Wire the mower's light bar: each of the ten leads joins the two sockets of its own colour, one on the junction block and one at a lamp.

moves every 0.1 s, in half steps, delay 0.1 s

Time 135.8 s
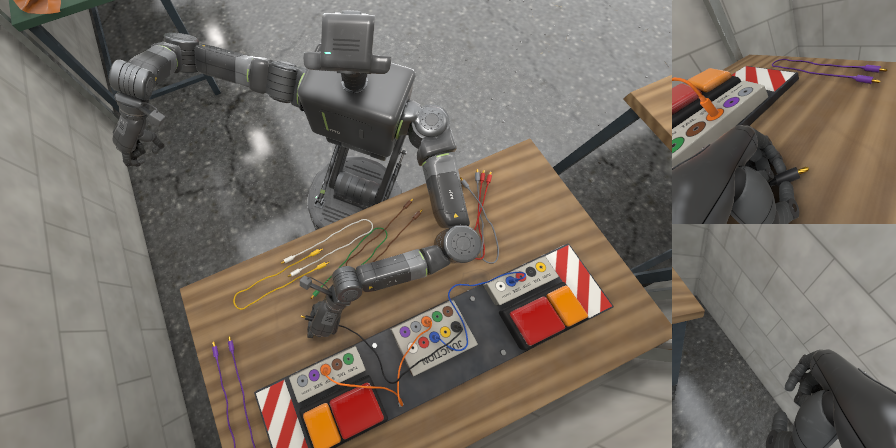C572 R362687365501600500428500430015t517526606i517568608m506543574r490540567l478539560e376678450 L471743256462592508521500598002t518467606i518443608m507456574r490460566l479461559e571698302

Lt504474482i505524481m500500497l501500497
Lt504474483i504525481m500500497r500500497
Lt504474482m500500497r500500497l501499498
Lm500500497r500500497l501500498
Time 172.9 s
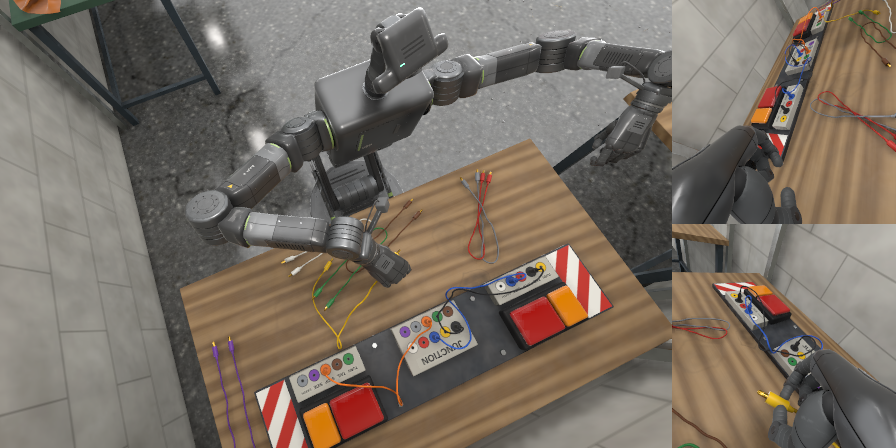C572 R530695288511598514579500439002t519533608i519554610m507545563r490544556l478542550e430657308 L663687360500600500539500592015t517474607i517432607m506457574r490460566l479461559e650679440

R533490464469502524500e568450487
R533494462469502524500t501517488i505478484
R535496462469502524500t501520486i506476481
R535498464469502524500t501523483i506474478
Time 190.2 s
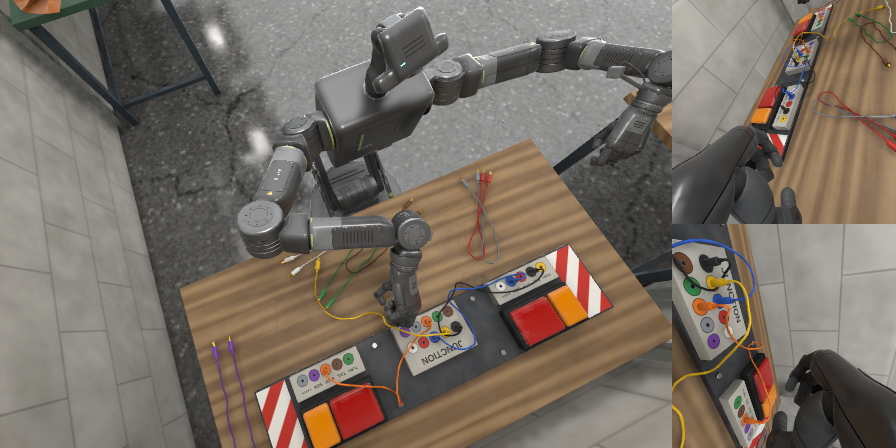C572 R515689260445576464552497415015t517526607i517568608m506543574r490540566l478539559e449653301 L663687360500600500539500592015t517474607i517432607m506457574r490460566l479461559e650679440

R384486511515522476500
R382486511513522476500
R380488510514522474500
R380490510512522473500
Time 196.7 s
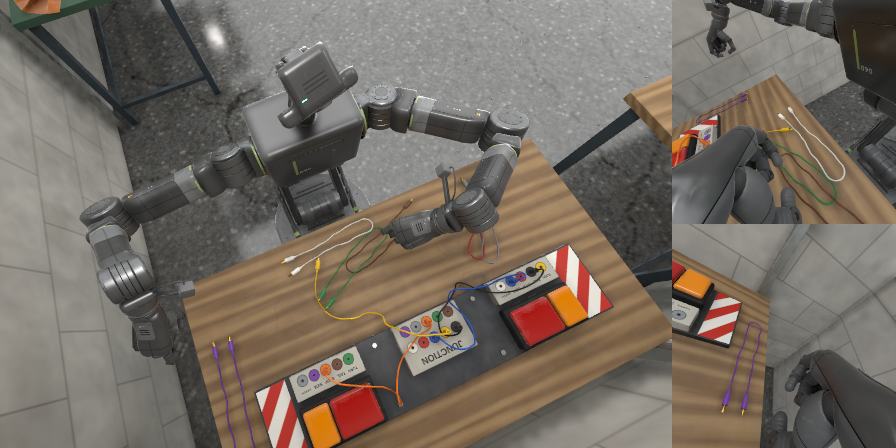C572 R403687247500600500502500400015t517526607i517568608m506543574r490540566l478539559e351678315 L528695312492596527596499529015t517474607i517432607m506457574r490460566l479461559e598673364

L395530470508526503500
L399530470508524503500
L401538471506524503500
L403540471506524501500e422516419
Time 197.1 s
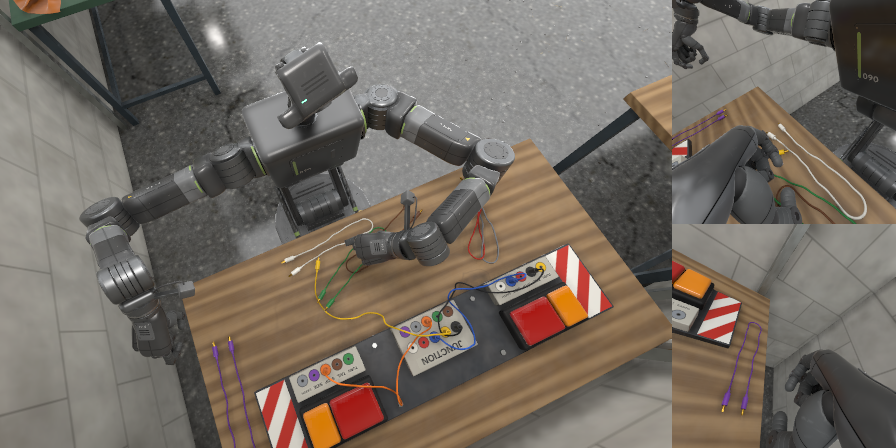C572 R403687247500600500502500400015t517526607i517568608m506543574r490540566l478539559e351678315 L509701306496594533599500514015t517474607i517432607m506457574r490460566l479461559e588675348

L405546473506522501500e415516424
L407552474506520501500e412522432
L412562476506518501500e413532442
L420572477504514501500e417538453
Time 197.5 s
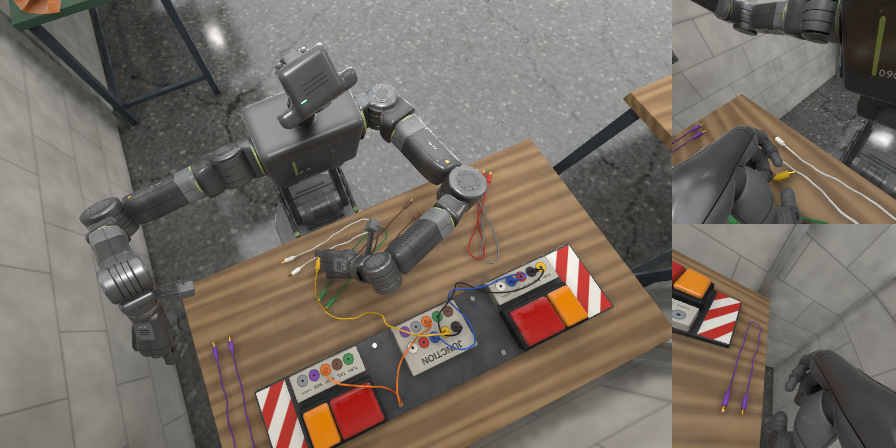C572 R403687247500600500502500400015t517526607i517568608m506543574r490540566l478539559e351678315 L487714299502592539600500496015t517474607i517432607m506457574r490460566l479461559e566680329

L434578481500508500500e434542467
L449584487e452544480
L469580494e469542490
L484568496e482536496
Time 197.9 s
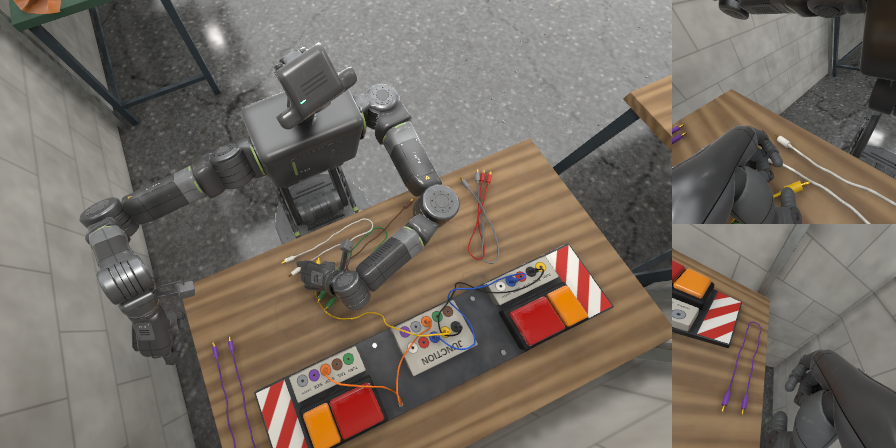C572 R403687247500600500502500400015t517526607i517568608m506543574r490540566l478539559e351678315 L476730296504592539600499492015t517474607i517432607m506457574r490460566l479461559e555689324

L496542499
L500516502
hold
hold
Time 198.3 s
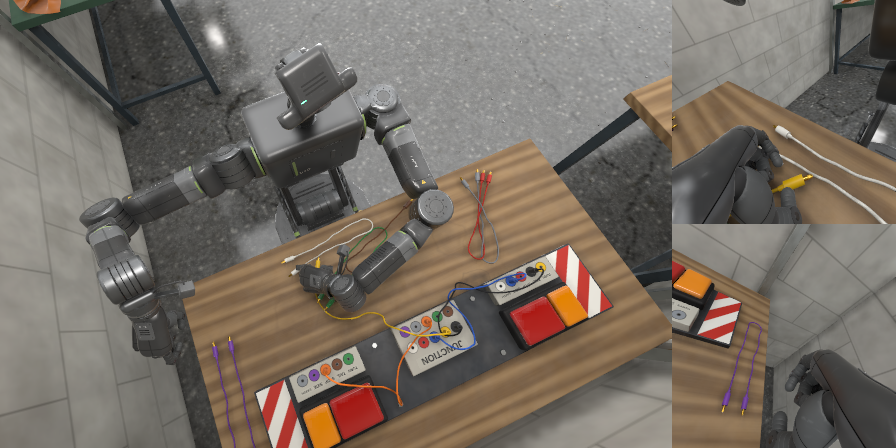C572 R403687247500600500502500400015t517526607i517568608m506543574r490540566l478539559e351678315 L475736295503592539600500492015t517474607i517432607m506457574r490460566l479461559e555692324

hold
hold
L504512503500502500500
L503526504500504500500
L503530504
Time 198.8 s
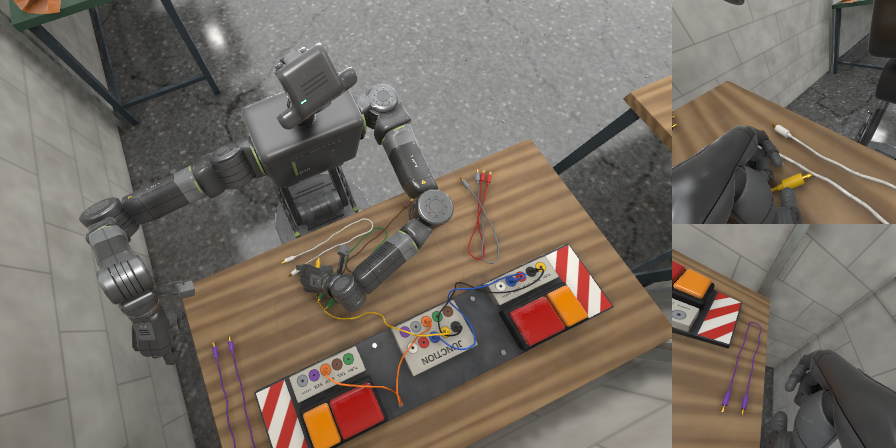C572 R403687247500600500502500400015t517526607i517568608m506543574r490540566l478539559e351678315 L476739296504592539600500491015t517474607i517432607m506457574r490460566l479461559e554694324

L501524504500502500500
L502518502
L502512502
L502506502
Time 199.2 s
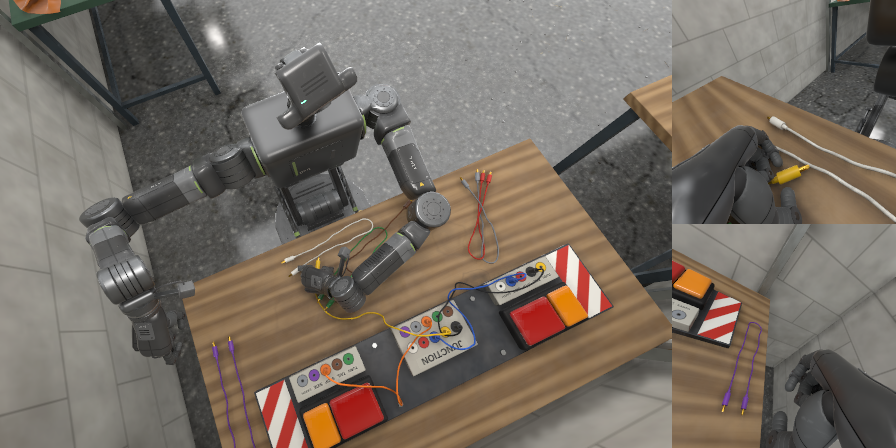C572 R403687247500600500502500400015t517526607i517568608m506543574r490540566l478539559e351678315 L476743296504592539600500490014t517474606i517432607m506457574r490460566l479461559e554696324

hold
Lt499501500
Lt500498499i501503499m500500499r500500499l500500499
Lt500495498i501506498m500500497r500500497l500500497
Lt501487496i502513495
Lt502478491i504519490m500500497r500500497l501500497
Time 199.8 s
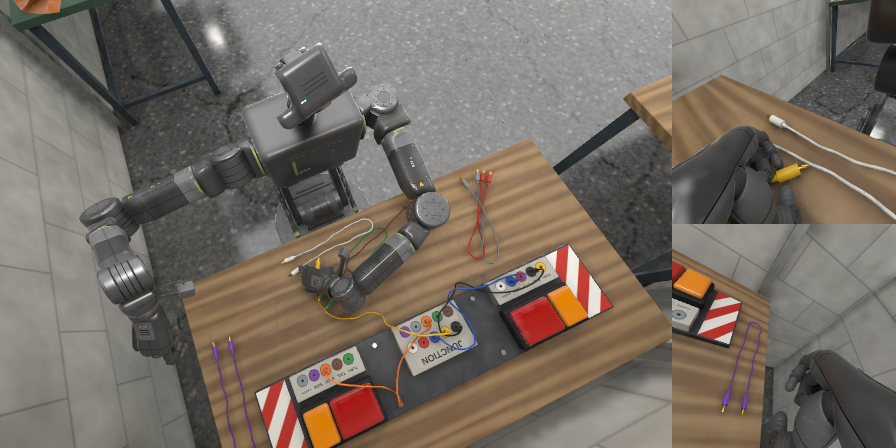C572 R403687247500600500502500400015t517526607i517568608m506543574r490540566l478539559e351678315 L476744296504592539600499490006t518469604i518438605m506457572r490460564l479461557e554697324

Lt503475487i505522487m500500497r500500497l501499498
Lt503480489i504518490m500500497l501499498
Lt502483491i503517491m500500497r500500497l500500498
Lt502482489i504519489m500500497l500500498
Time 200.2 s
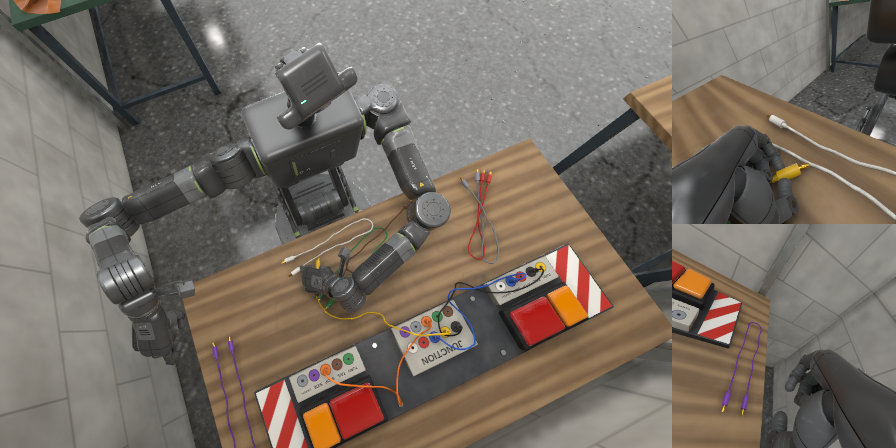C572 R403687247500600500502500400015t517526607i517568608m506543574r490540566l478539559e351678315 L476743296504592539600500490000t519463604i519440606m506457568r491460560l479460554e554697324

Lm500500497r499500497l500500498
Li504519487m500500497l500499498
Lt502480486i505521485m500500497r500499498
L500498502t502479485i505522484m500499498l500499499
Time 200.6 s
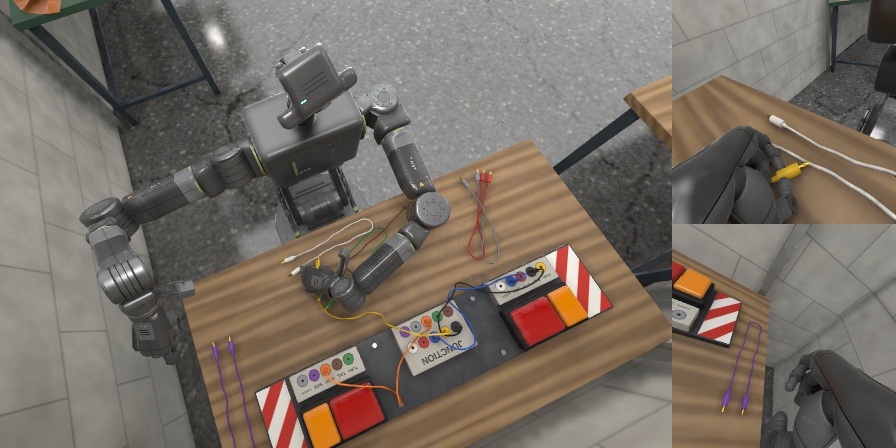C572 R403687247500600500502500400015t517526607i517568608m506543574r490540566l478539559e351678315 L476743296504592539600500490000t519463604i518441606m506457565r490460558l479460552e554697324

L500494502t503476484i506525482r500499499l500499499
L501486504t503475483m500498499r499499499
L503468504t502479486i505523484m500499499l500499499
L508454503t501482489i504519487m500499498r500499498l500499498e504472499
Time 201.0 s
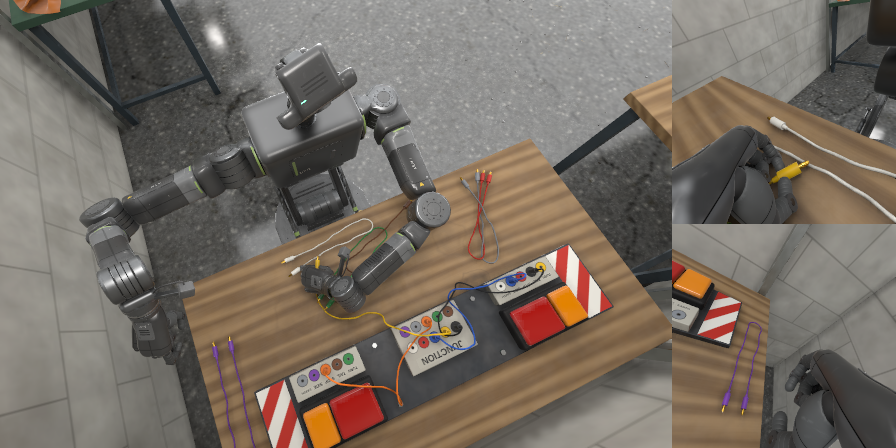C572 R403687247500600500502500400015t517526607i517568608m506543574r490540566l478539559e351678315 L476742296504592539600500490000t518463605i518441607m506455563r490458557l478459551e554696324

L514440502t501486492i503516490m500499498r500499498e508464499
L524430501t501490495i503513493e518460504
L544420502494494501500r500498500l500500501e542458516
L564416502486486502500t501489493i500513492m500501501r500499500e568452531
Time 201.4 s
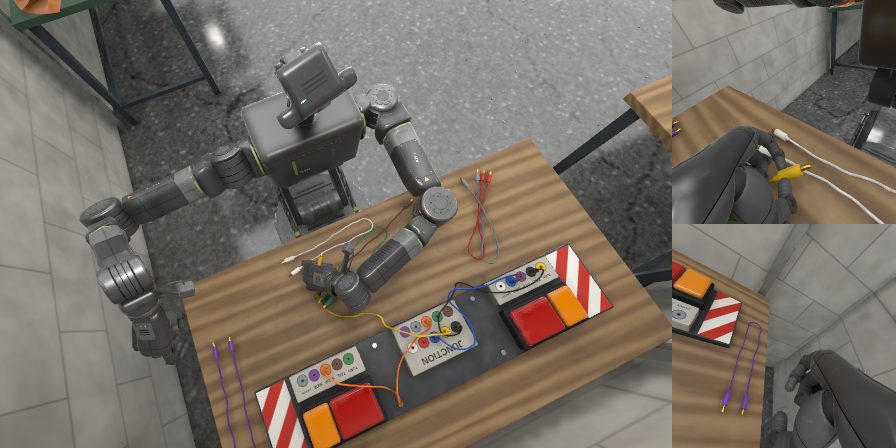C572 R403687247500600500502500400015t517526607i517568608m506543574r490540566l478539559e351678315 L479729296504592538600500491001t518464606i523442607m506454561r490458555l478458549e557690325

L580420503478478501500
L590428504472474500500t503486492i496512492
L596438503470472500500t504483490i498515490m500500501r500500501
L598446503472472498500t505481488i499518488e585466576
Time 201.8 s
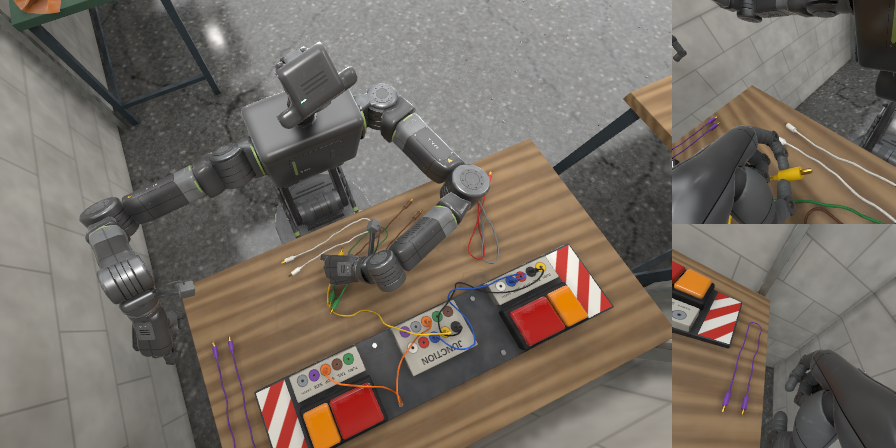C572 R403687247500600500502500400015t517526607i517568608m506543574r490540566l478539559e351678315 L496714295499598522600500507000t516464606i524443607m506455562r490457555l478458550e574680334

L598454503472472496500t505478485i499520485e574468578
L600458503473472494500t506476483i503522483e568472584
L602464503473474492500t505474481i505524480
L604470504473474490500i506524481
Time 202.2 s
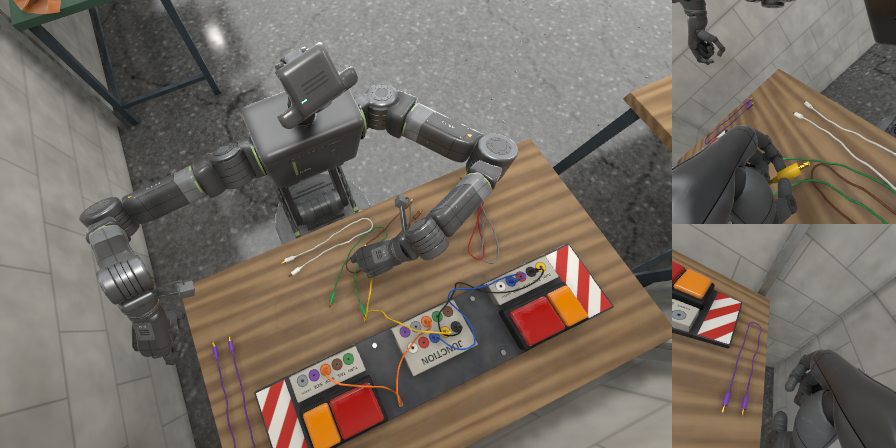C572 R403687247500600500502500400015t517526607i517568608m506543574r490540566l478539559e351678316 L519704295500600500596500529000t518463605i519442607m506455563r490457556l478458551e593673356

L605474502473472488500t504475482
L603478502473472488500
L603480502474472486500e534496581
L600482503474474486500e528496580
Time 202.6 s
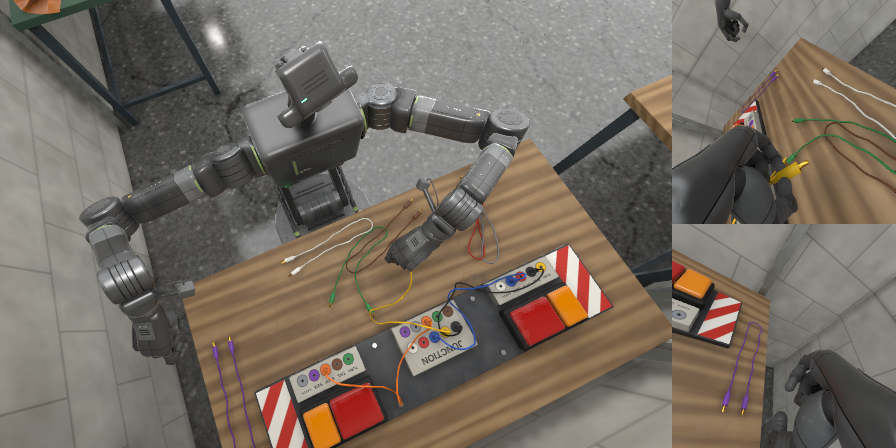C572 R403687247500600500502500400015t517526607i517568608m506543574r490540566l478539559e351678316 L539700294509598483589500545000t519463605i518442607m506455563r490457556l478458551e600673369

L602486503476474485500t504476484i506523482
L603488502476474483500t503480488i505520486m500500499r499500499l500500499
L603492502476472481500t502484491i504517489m500499498r499499498
L601494501476472481500t501488494i503513492
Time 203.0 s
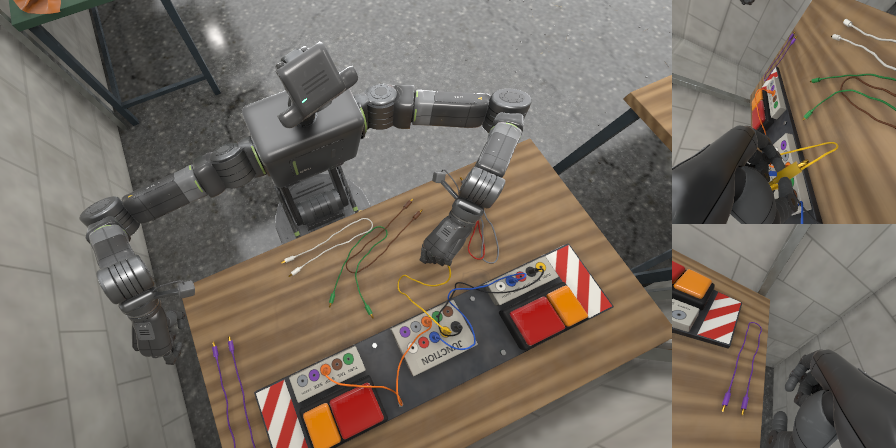C572 R403687247500600500502500400015t517526607i517568608m506543574r490540566l478539559e351678316 L563697294527591468577500563000t519463605i518442607m506455562r489456555l477458550e605674388

L601496499478472481500t501489495i502512493
L603498500479472479500m500501501r500500501l501500501
L601500499481472477500t502487493i503513491e502504543
L601504499481472477500t502488494i503512492
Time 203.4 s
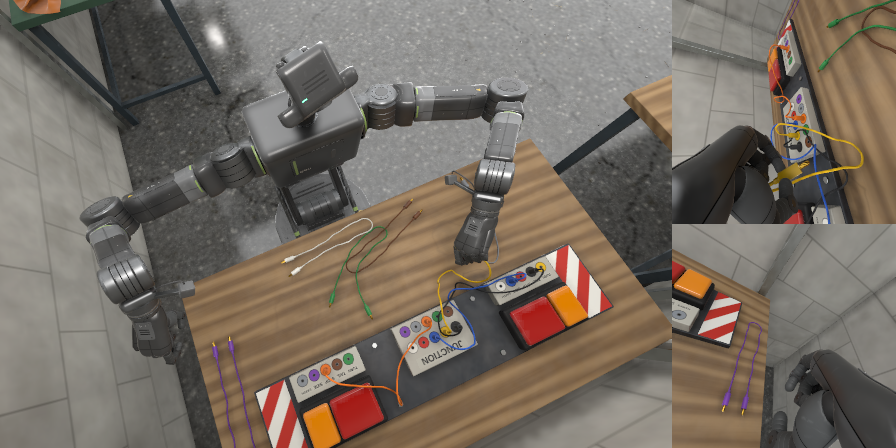C572 R403687247500600500502500400015t517526607i517568608m506543574r490540566l478539559e351678315 L585697293546581463563500578001t519464606i518442607m506455562r489456555l478458550e606676398

L597504497483474476500t501487493i503513491m500500501
L597510497485472476500t502484491i504516489r500501500
L597510497485472474500t501487493i503513491
L599516497486472472500t502484491i504516489
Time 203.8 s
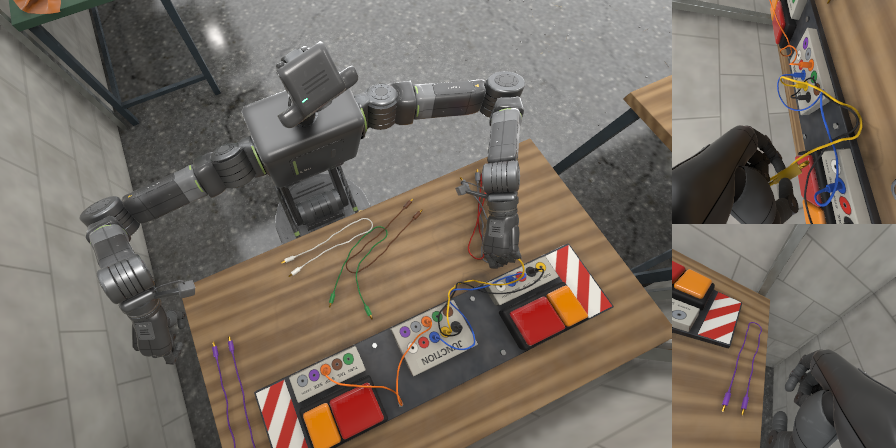C572 R403687247500600500502500400015t517526607i517568608m506543574r490540566l478539559e351678316 L603698293564569465549500587001t519464605i518442607m506455562r490457556l478458551e607678403

L595518496488474472500t502481489i504518487
L593522496488472472500t503479487i505520485
L592524494490472472500t503476485i506522483
L590532494492474471500t503474482i506524480
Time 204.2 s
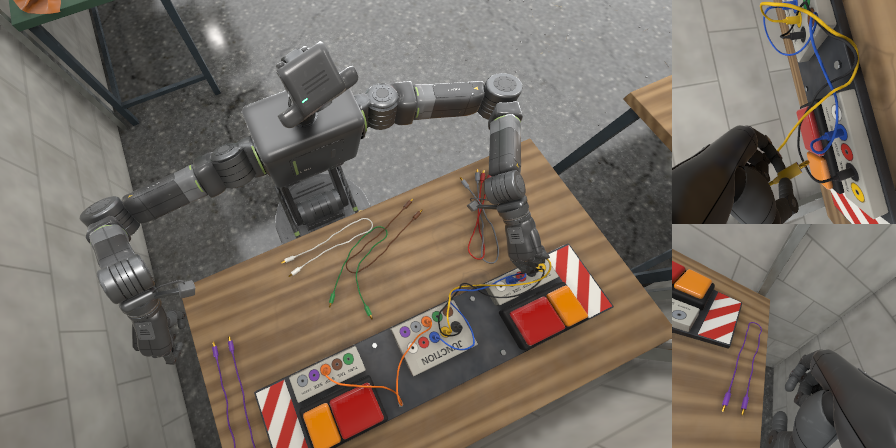C572 R403687247500600500502500400015t517526607i517568608m506543574r490540566l478539559e351678316 L624702292581552474530500595001t519464605i518442607m506455562r490457556l478458551e607681404

L581538495493476475500e500514482
L573546498495480479500
L553548499498488488500t503475483
L534550501499496494500t503474481i506525481
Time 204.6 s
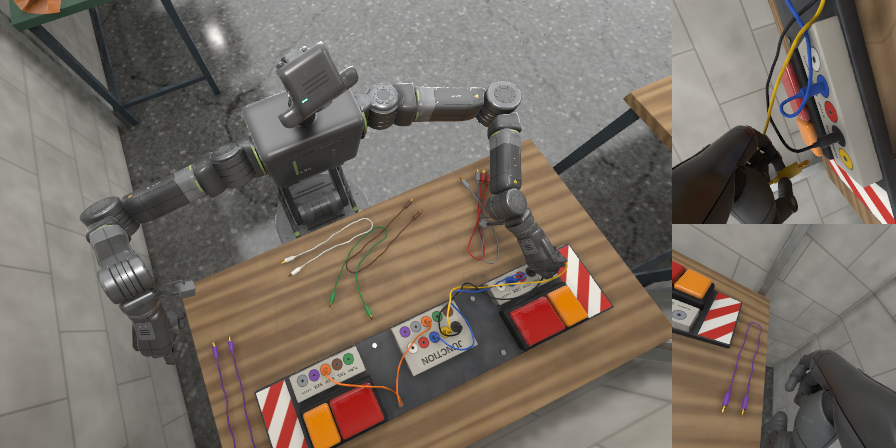C572 R403687247500600500502500400015t517526607i517568608m506543574r490540566l478539559e351678316 L641710292592537486515500599000t519463605i518442607m506455562r490457556l478458551e607685400

L516530502t502477484i505522484r500499499
L506510503t502480488i504519488m500499498r500499498l500500499
Lt501484491i503516491
L500498502t501487493i502513493m500500499
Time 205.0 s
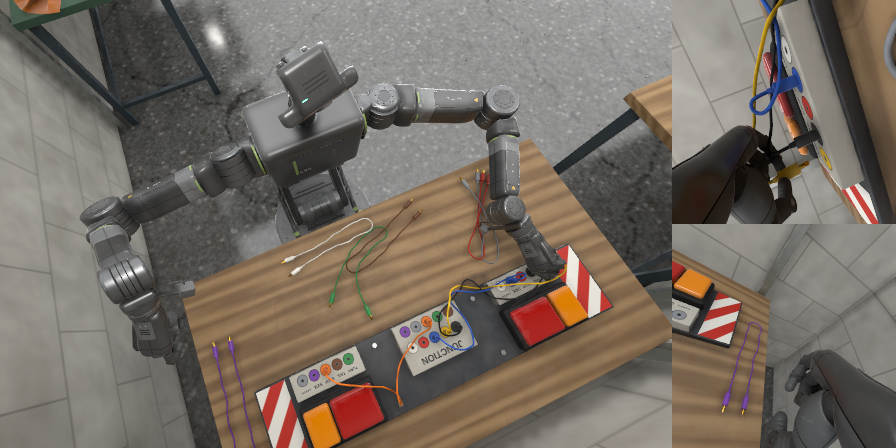C572 R403687247500600500502500400015t517526607i517568608m506543574r490540566l478539559e351678316 L644716291592536487514500599000t518463605i519441607m506454561r490456555l478458550e607687399

Lm500501501r500500501
Li500514492l501500501
Lt503484490i497515491
Lt505481488i497517489m500500501
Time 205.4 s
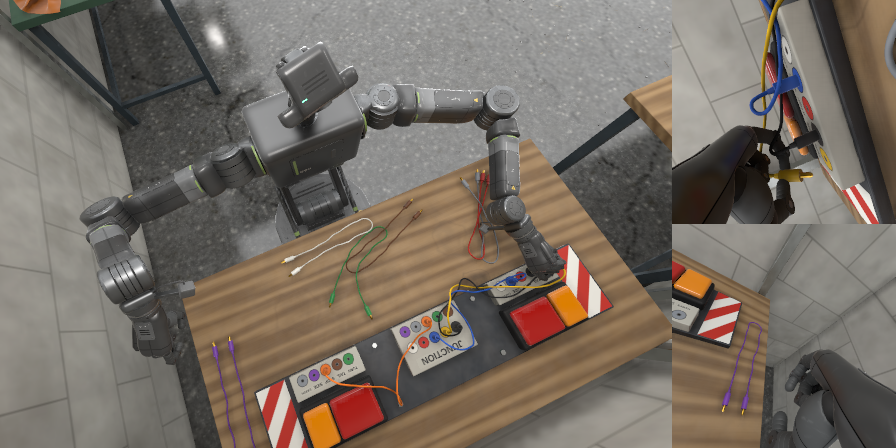C572 R403687247500600500502500400015t517526607i517568608m506543574r490540566l478539559e351678316 L644716291592536487514500599000t515463606i524443607m506455562r490456555l478458550e607687399

Lt505480487i499518488
Lt504484491i501515491
L502506498494500497500t504486492i502514492
L503512492487500494500
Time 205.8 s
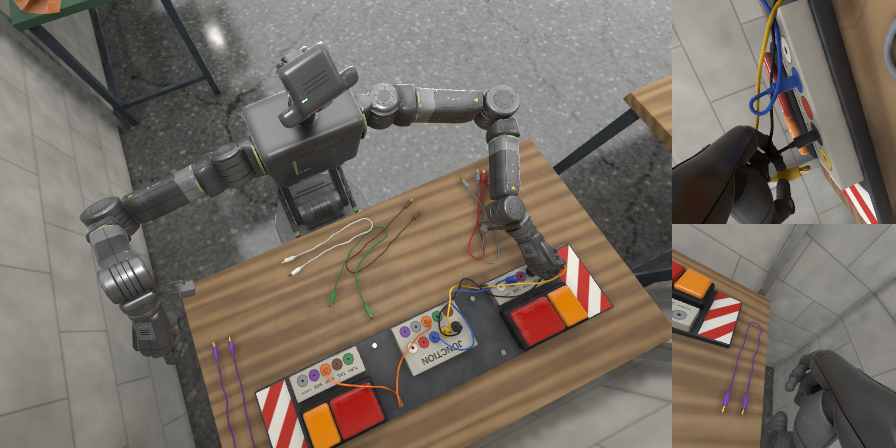C572 R403687247500600500502500400015t517526607i517568608m506543574r490540566l478539559e351678315 L644716291593536487514500599000t516463606i518442608m506455563r490456556l478458550e607687399

L503518490485500492500
L503516490485500492500
L501514494
L500508498
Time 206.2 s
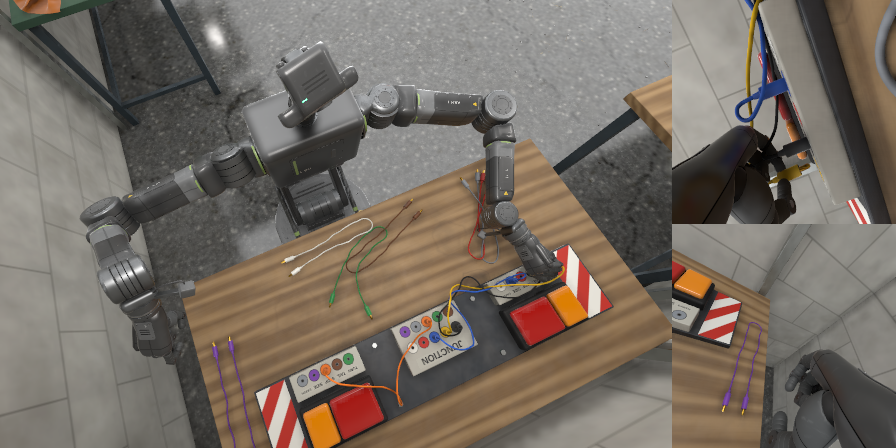C572 R403687247500600500502500400015t517526607i517568608m506543574r490540566l478539559e351678315 L645720289594529483514510598000t517464606i518442608m506455563r490456556l478458550e606691398

L500502502498500500500
L500500502
hold
hold
L508500515
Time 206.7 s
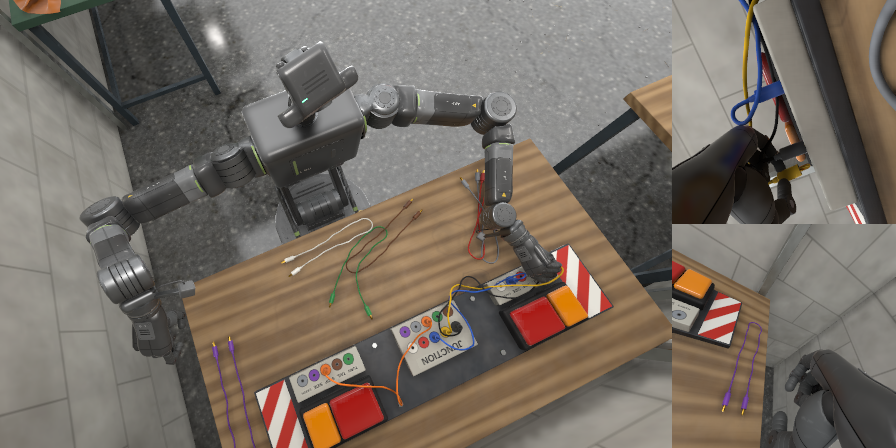C572 R403687247500600500502500400015t517526607i517568608m506543574r490540566l478539559e351678316 L645720289594529483514511598000t517464606i518442608m506455563r490456556l478458550e606692398

L515500526
L513502524t503485491i503515491
L504506513t503482489i504518489
L499506504t504479487i505520487
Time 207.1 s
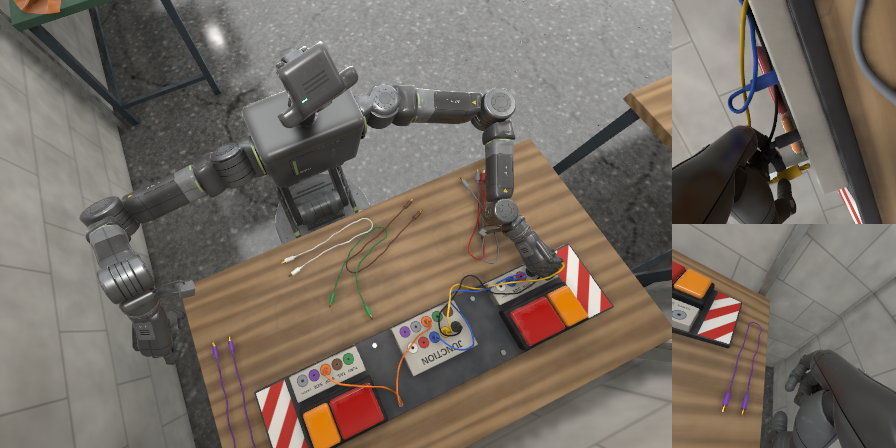C572 R403687247500600500502500400015t517526607i517568608m506543574r490540566l478539559e351678316 L647721292594529483514511598000t517464606i519442608m506455563r490456556l478458550e606692401

L498506502t504477484i505522484
L496506501502500500500t505474482i506524482
L494506503504500503500t506472479i507526479
L491506505506502503500
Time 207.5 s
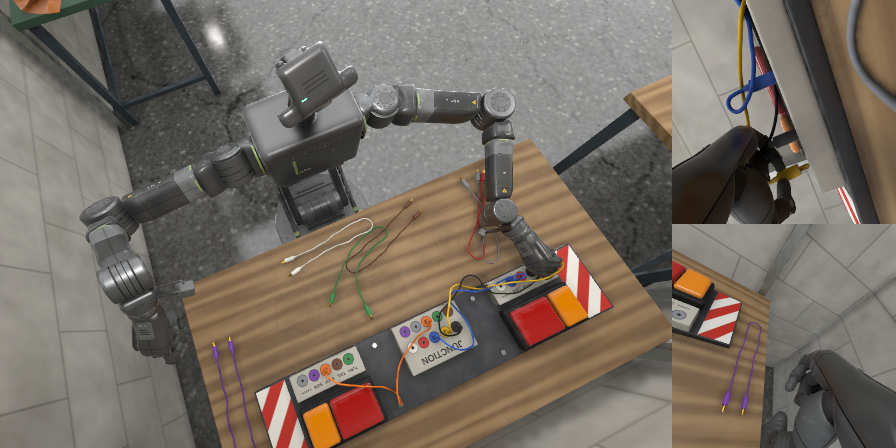C572 R403687247500600500502500400015t517526607i517568608m506543574r490540566l478539559e351678316 L647721293594529484514510599000t516463606i518442608m506455563r490456556l478458550e606692401

L491506505
L489506505504502503500
L489506505504502503500
L492508503504502503500
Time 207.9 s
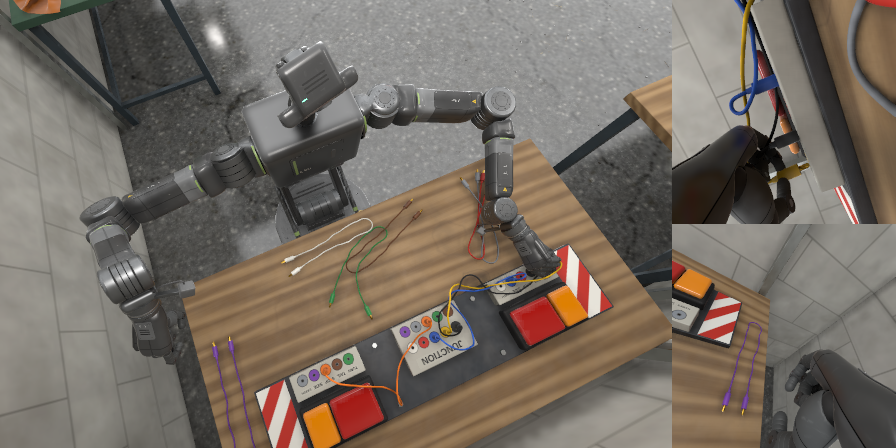C572 R403687247500600500502500400015t517526607i517568608m506543574r490540566l478539559e351678315 L645721293593532484514508599000t516462606i518441608m507455563r490456556l478458550e606691402

hold
hold
L496498501
L496492501
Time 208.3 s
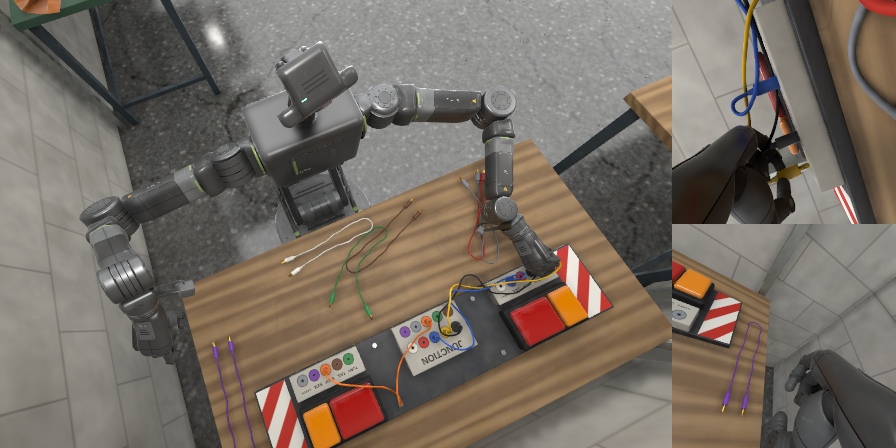C572 R403687247500600500502500400015t517526607i517568608m506543574r490540566l478539559e351678315 L645721293593532484514508599000t516462606i518441608m507455563r490456556l478458550e606691402

L494490497
L493494493
L493500495
L496504499
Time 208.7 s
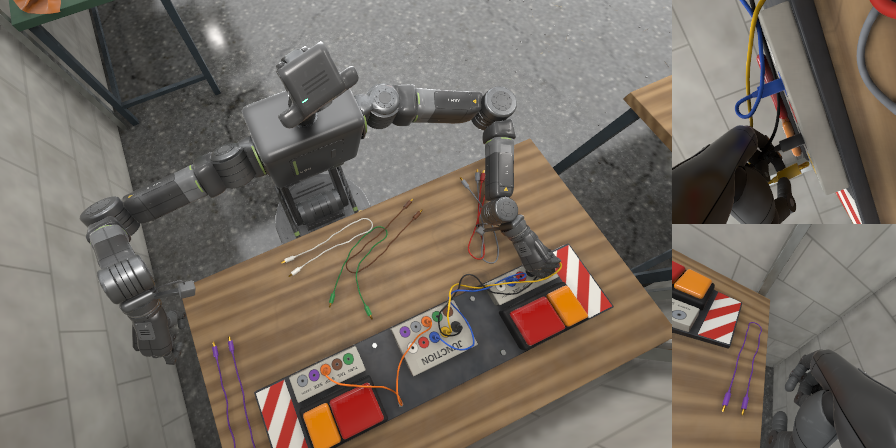C572 R403687247500600500502500400015t517526607i517568608m506543574r490540566l478539559e351678315 L644720292593533484514507599000t517462606i518441608m507455563r490456556l478458550e606691401

L498508502
L500510502
L500508502
hold
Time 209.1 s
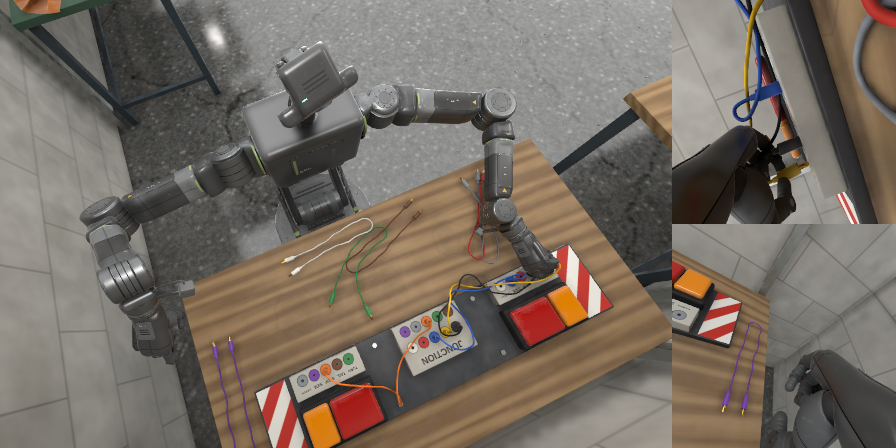C572 R403687247500600500502500400015t517526607i517568608m506543574r490540566l478539559e351678316 L644721292593532484515508599000t517462606i518441608m507455563r490456556l478458550e606691401

hold
L500502502
L499498504
L499494504
L500488502
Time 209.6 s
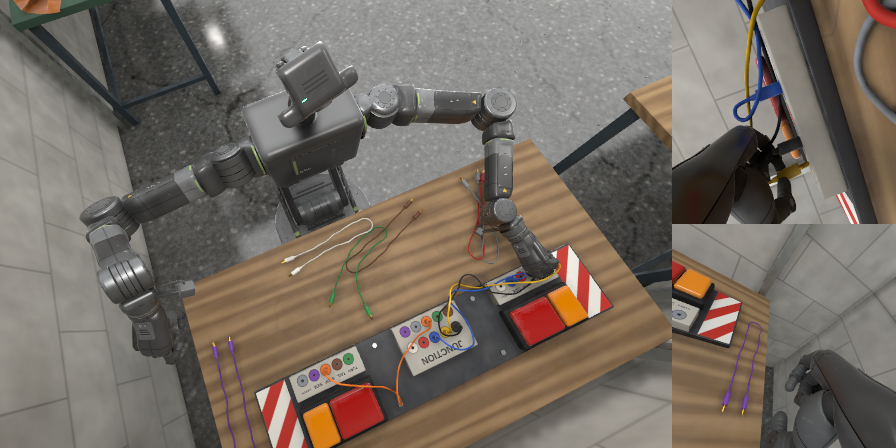C572 R403687247500600500502500400015t517526607i517568608m506543574r490540566l478539559e351678315 L644721292593533484515507599000t517462606i518441608m507455563r490456556l478458550e606691401

L500484502
L500480502e502486502
L500478502t504476483i506524483m500500499
L500478502t503480486i505521486m500499498r500499498l500500499
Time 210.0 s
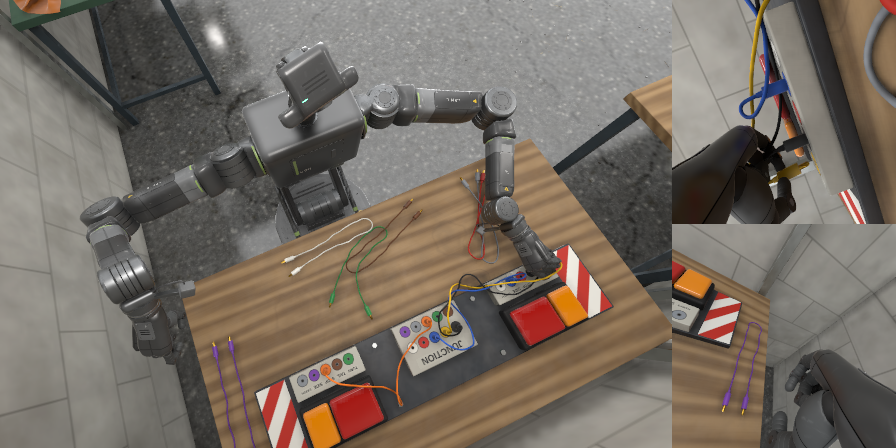C572 R403687247500600500502500400015t517526607i517568608m506543574r490540566l478539559e351679315 L644718292593533484515507599000t517462606i518441608m506455563r490456556l478458550e607689401

Lt503484490i504518489
L500494502t502487493i503515492m500500499r500500499
Lt502486492m500501501l500500501
hold
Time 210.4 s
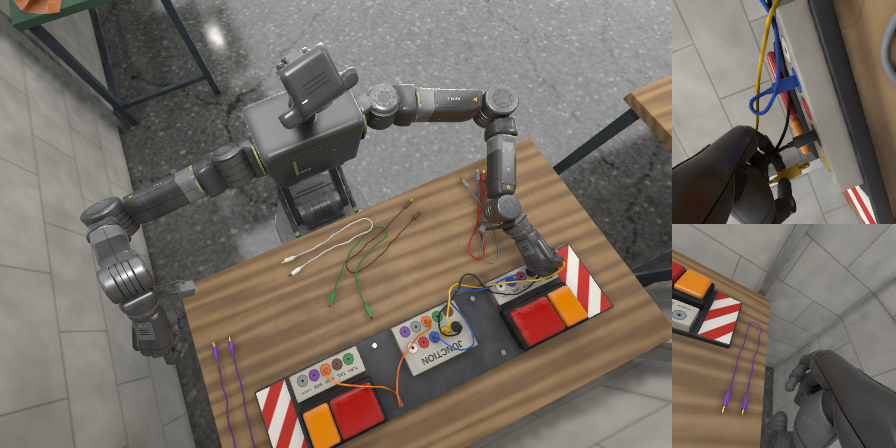C572 R403686247500600500502500400015t517526607i517568608m506543574r490540566l478539559e351678315 L644716292593532484515507599001t517463606i518442608m506454561r490456554l478458549e607688401

hold
L500510500503498496500
L500522498505498493500r500501501
L500524498505500493500
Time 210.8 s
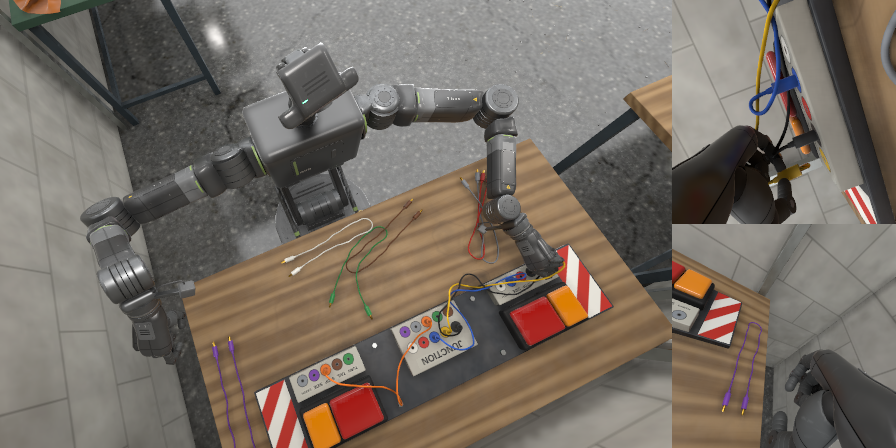C572 R403687247500600500502500400015t517526607i517568608m506543574r490540566l478539559e351678315 L644716292594532484514506599000t517463606i518442608m506455562r490456555l477458550e607689401

L500512500
L499504504500500500500
hold
hold
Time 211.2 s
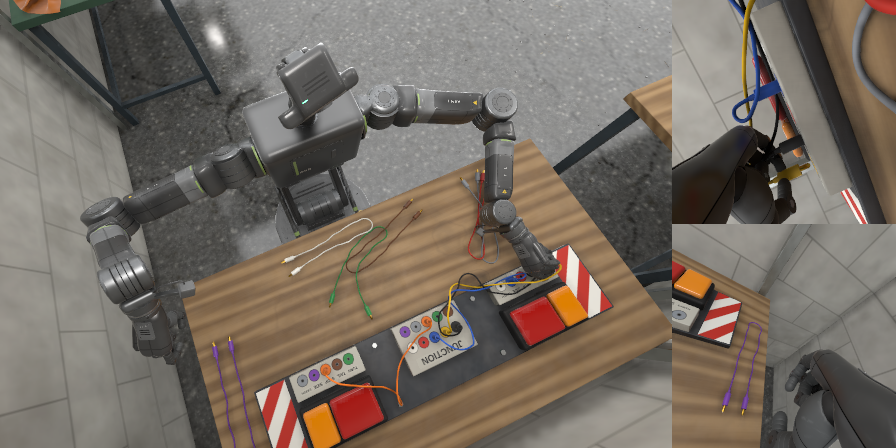C572 R403687247500600500502500400015t517526607i517568608m506543574r490540566l478539559e351678315 L644720292595529485514504599000t517463606i518442608m506455562r490457555l477458551e607690400

hold
L500504500t503483490i504517489
L498508500t503480488i504520487
L498508502t504478485i505522485
L498508502t505475482i506524482
